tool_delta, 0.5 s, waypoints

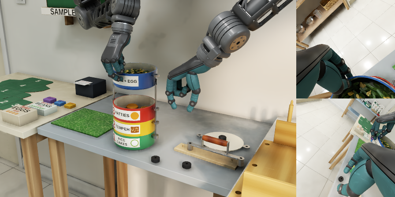R 88 293 788, 0 100 0, -85 0 52, 16, tips 15 25 124, 15 69 126, 6 43 74, -10 41 66. L -92 269 996, 24 93 26, 56 -35 75, 0, tips 14 -38 123, 24 -50 124, 6 -51 125, -10 -43 56. Base. Camera 1294, 0 33 95, 100 0 0

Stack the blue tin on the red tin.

R500500500500500500499t500500500i500500500m500500500r500500500 L501502499503501486500t504465480i497509496m498517489r500500500 B500500500
